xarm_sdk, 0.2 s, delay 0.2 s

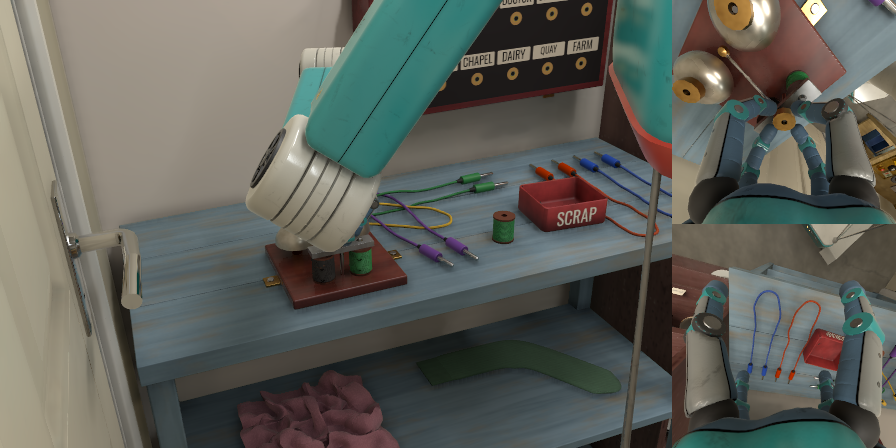R 483 14 981, 0 0 -100, 0 100 0, 126, tips 0 -73 123, 72 0 123, 0 72 123, -72 0 123. L 252 504 882, -1 0 -100, 50 -87 0, 25, tips 0 19 122, 19 0 122, 0 -20 122, -20 0 122. Base. Camera -566 302 1324, 86 22 -45, 22 -97 -5
right.set_servo_cartesian([483.0, 14.4, 980.8, 180.0, -0.1, 180.0])
right.set_gripper_position(850)
right.move_thumb(0.0, -72.6, 123.2)
right.move_index(72.4, 0.0, 123.3)
right.move_middle(0.0, 72.4, 123.3)
right.move_ring(-72.4, 0.0, 123.3)
left.set_servo_cartesian([252.4, 503.7, 881.9, 180.0, 0.5, 29.9])
left.set_gripper_position(172)
left.move_thumb(0.0, 18.9, 121.8)
left.move_index(19.0, 0.0, 122.1)
left.move_middle(0.0, -19.9, 122.4)
left.move_ring(-19.7, 0.0, 122.1)
base.move(0.0, 0.0, 0.0)

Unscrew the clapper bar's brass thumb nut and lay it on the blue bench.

right.set_servo_cartesian([482.9, 14.3, 980.9, 180.0, 0.0, 180.0])
left.set_servo_cartesian([251.2, 503.7, 881.5, 179.8, 0.4, -19.8])
left.set_gripper_position(193)
left.move_thumb(0.0, 20.4, 122.9)
left.move_index(20.8, 0.0, 123.0)
left.move_middle(0.0, -21.1, 122.6)
left.move_ring(-21.7, 0.0, 123.1)
base.move(-0.2, 0.0, 0.0)
